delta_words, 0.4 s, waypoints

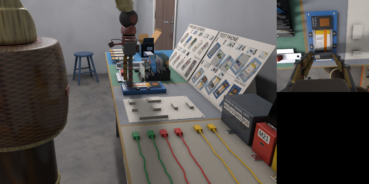R -43 356 1139, 0 100 0, 16 0 -99, 75. Camera 1217, 0 35 94, 100 0 0

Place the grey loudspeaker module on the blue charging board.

R near 2 close 4
